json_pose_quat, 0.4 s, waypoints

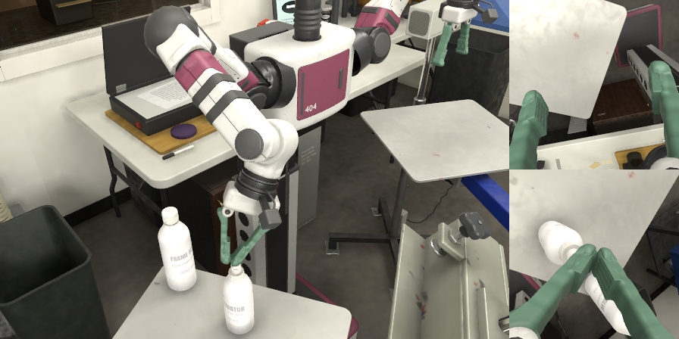R 329 -466 190, 0 -46 -89, -63 -68 36, 0. L 266 292 321, 0 0 -100, 0 -100 0, 100. Camera 766 -769 735, -63 52 -57, 65 76 -3
{"right": {"position": [0.329, -0.466, 0.190], "rotation": [0.224, 0.914, -0.328, 0.078], "gripper": 0.000}, "left": {"position": [0.266, 0.292, 0.321], "rotation": [0.002, 1.000, 0.000, 0.002], "gripper": 0.100}}

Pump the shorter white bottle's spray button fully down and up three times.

{"right": {"position": [0.329, -0.467, 0.201], "rotation": [0.221, 0.916, -0.328, 0.074]}, "left": {"position": [0.270, 0.288, 0.322], "rotation": [0.000, 1.000, 0.000, 0.000]}}
